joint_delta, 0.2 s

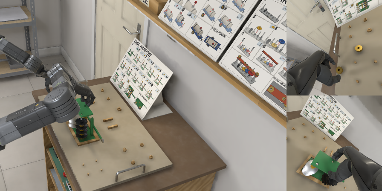R joints 125 18 -107 105 -104 74 -90, 503 -1 181, 1 0 -100, 100 0 1, 42, tips 14 19 124, 23 75 125, 7 77 125, -10 43 57, -22 41 52. L joints 120 69 -123 125 52 -75 94, 460 339 61, 0 0 -100, -87 -50 0, 23, tips 15 -20 124, 15 -73 126, 6 -43 74, -10 -40 67, -21 -39 60. Torso joints 214. Base. Camera 64 -1255 1157, 43 70 -56, 88 -46 9

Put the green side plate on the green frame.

R499499499500498499501486t502517497i499493499m500491498r500500500l500500500 L500500500500500500500499t500500500i500500500m500500500r500500500l501500499 B500500500
